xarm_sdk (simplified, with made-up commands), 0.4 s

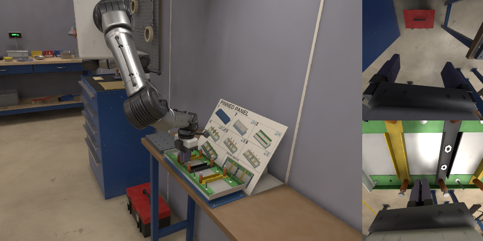R 305 -298 73, 0 0 -100, 36 -93 0, 3. L 265 411 210, 0 0 -100, 0 -100 0, 94. Base. Camera -41 -1246 625, 30 89 -35, 95 -31 3
right.set_servo_cartesian([305.4, -298.5, 73.4, 179.8, -0.2, 20.8])
right.set_gripper_position(26)
left.set_servo_cartesian([264.7, 410.5, 210.5, 180.0, 0.0, 0.0])
left.set_gripper_position(850)
base.move(0.0, 0.0, 0.0)

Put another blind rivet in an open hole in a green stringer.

right.set_servo_cartesian([305.6, -298.5, 66.4, 180.1, 0.2, 20.8])
right.set_gripper_position(0)
left.set_servo_cartesian([264.5, 410.7, 210.6, 180.0, 0.0, 0.0])
base.move(0.0, -0.2, 0.0)
